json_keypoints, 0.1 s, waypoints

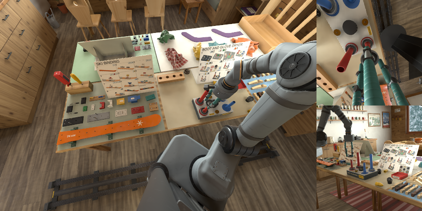R 450 118 198, 0 0 -100, -33 -94 0, 54. Base. Camera -9 204 828, 35 25 -90, 58 -81 0
{"arm": {"points": [450.1, 117.6, 317.5, 462.2, 152.9, 197.6, 437.6, 83.0, 197.4]}, "base": [0.0, 0.0, 0.000]}

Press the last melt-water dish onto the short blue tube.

{"arm": {"points": [449.4, 118.4, 317.7, 459.4, 146.8, 197.8, 439.6, 90.1, 197.7]}, "base": [50.2, -48.4, -0.109]}
